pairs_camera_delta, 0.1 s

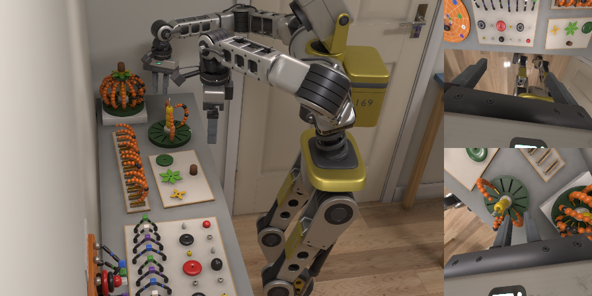R -211 -196 1911, -9 87 48, -96 -21 21, 23. L -25 -58 1336, -5 80 60, -2 -60 80, 110. Base. Camera 1160, 5 -80 -60

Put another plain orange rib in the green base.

R: position x=-24 y=+26 z=-27 rotation rx=-1.7 ry=+16.1 rz=+10.9 | base forward=+0 left=+0 turn_left=+0.0
